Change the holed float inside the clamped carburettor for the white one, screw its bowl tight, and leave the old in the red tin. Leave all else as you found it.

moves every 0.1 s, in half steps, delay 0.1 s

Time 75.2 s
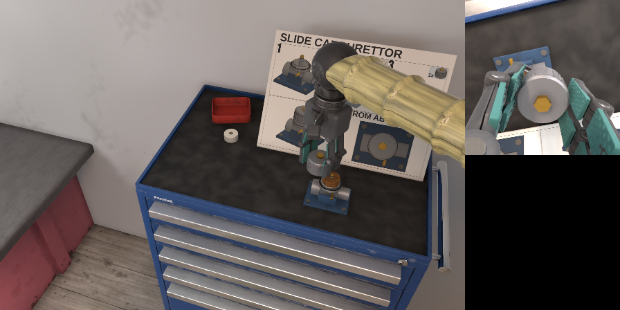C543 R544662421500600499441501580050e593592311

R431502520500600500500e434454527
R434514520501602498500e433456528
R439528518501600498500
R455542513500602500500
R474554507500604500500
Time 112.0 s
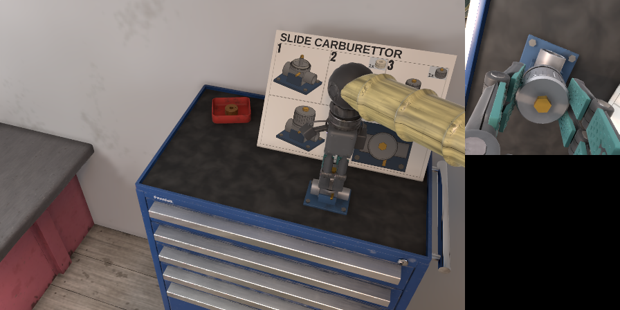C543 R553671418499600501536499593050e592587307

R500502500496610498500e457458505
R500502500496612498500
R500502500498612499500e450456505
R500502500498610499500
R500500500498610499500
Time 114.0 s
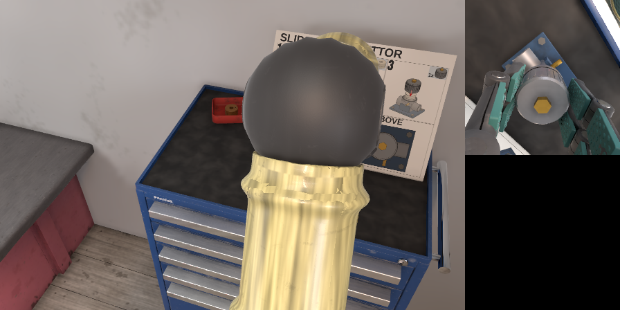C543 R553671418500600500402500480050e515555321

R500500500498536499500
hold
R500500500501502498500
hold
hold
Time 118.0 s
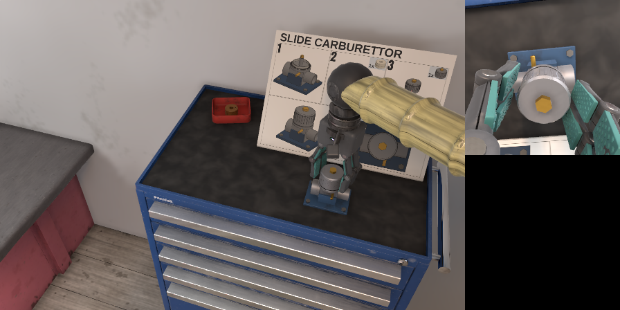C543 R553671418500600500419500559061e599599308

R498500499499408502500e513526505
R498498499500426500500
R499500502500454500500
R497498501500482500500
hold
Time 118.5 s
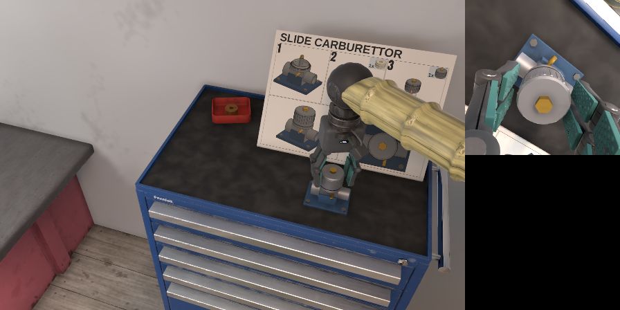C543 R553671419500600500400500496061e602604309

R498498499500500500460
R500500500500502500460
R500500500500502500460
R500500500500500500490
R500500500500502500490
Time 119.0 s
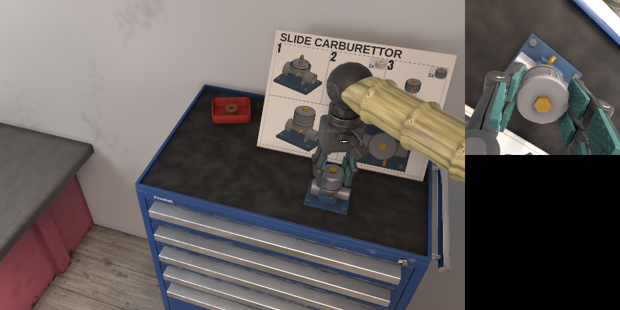C543 R553671419500600500400500496049e602604309

R500500500500536500490
R500500500500580500500e493484496
R500500500501602498500
R500500500501606498500e486472497
R500500500499604497500
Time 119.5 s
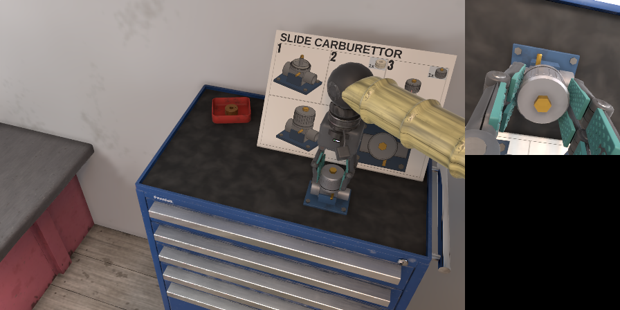C543 R553671419500600500415500552049e600601309

R500502500499606497500
R500502500499606497500e479468498
R500502500499604497500
R500502500498606499500
R500502500498608499500e469462500
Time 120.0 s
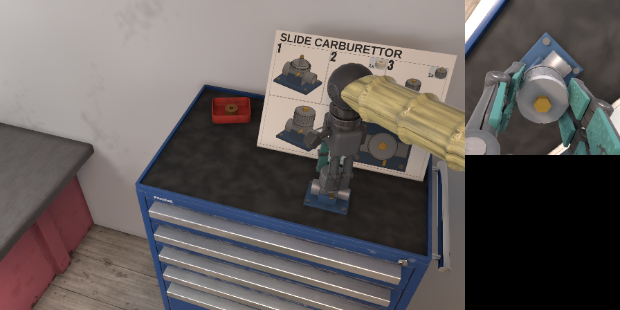C543 R553671419500600501497499600049e595592308

R500502500498610499500
R500502500496610498500e462460503
R500502500496610498500
R500502500498610499500e453456503
R500502500499610497500
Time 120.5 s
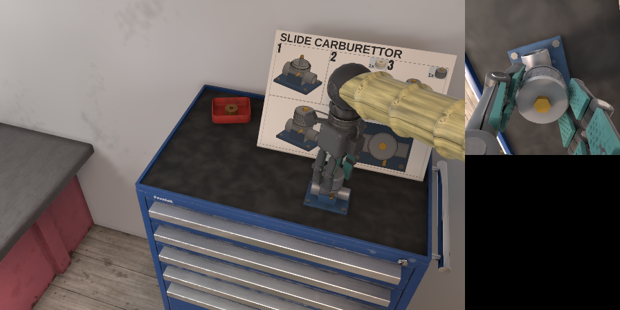C543 R553671418499600500590500544049e583579307

R500500500499610497500e445454505
R500500500498612499500
R500500500498612499500e435454509
R500500500497610496500
R500500500497610496500e426458513
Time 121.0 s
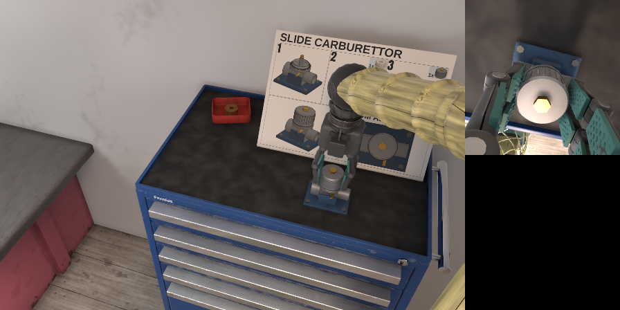C543 R553671418499600500588501453049e571569308

R500500500499610497500
R500500500499610497500
R500500500496612498500e411468519
R500500500496612498500
R500500500496610498500e407476524
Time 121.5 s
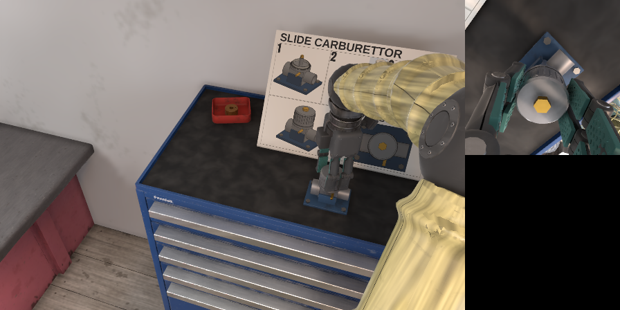C543 R553671418499600500503501400049e550559312

R500500500497610496500
R500500500497610496500e405488527
R500500500496608498500
R501500498498598499500
R500500500498586499500
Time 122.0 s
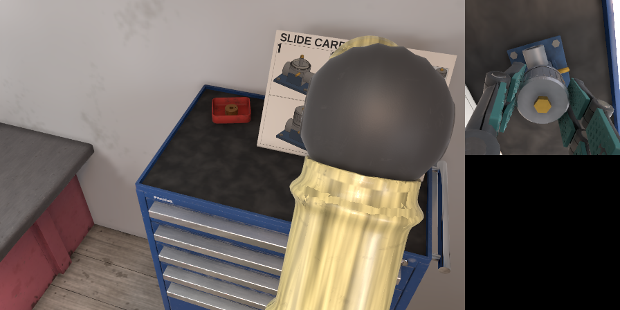C543 R553672418499600500416500446049e526554318

R500500500498572499500e440504521
R500500500498558499500
R501500498498548499500
R500500500498540499500e442510521
R500500500501530498500e442512520
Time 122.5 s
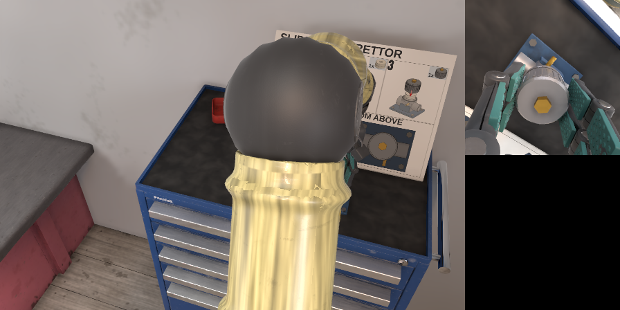C543 R553672418499600500400499499050e511555323

hold
hold
hold
R500500500498500499517
R500498500
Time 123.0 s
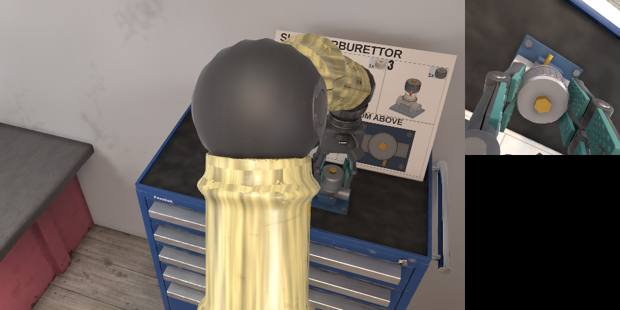C543 R553672418500600500400500508049e504557325

R500482500
R498460499500500500529
R497438496
R497428492
R495428484
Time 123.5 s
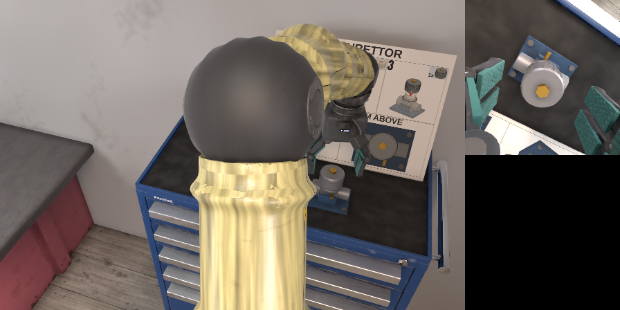C543 R553662418500600500400500509090e502555323

R492434476
R491448475
R492466480e493484474
R496484491e500490487
R499496497e502498496
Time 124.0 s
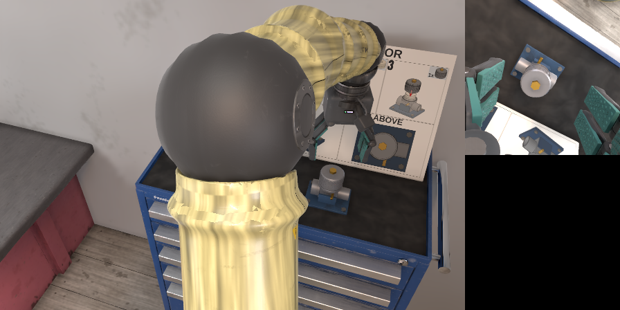C543 R551648412500600500400500508090e499549313

hold
hold
hold
hold
hold
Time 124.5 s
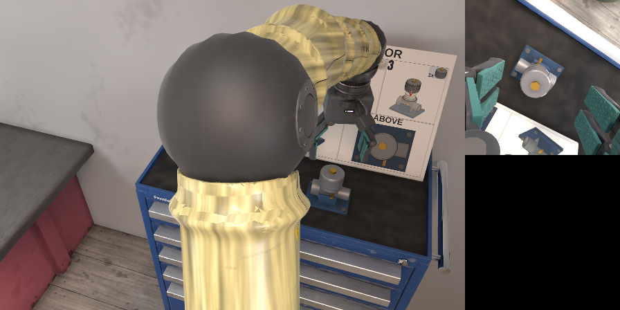C543 R551648412500600500400500509090e499549313

hold
hold
hold
hold
hold
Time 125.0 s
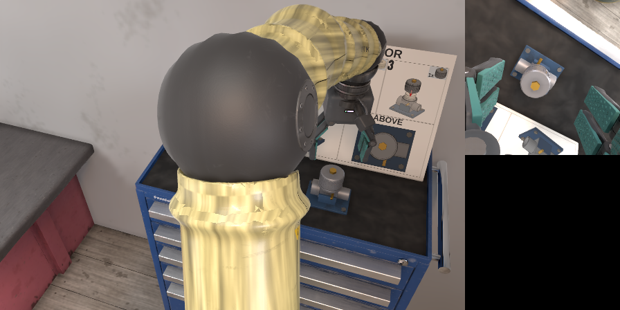C543 R551648412500600499400500509090e499549313

done
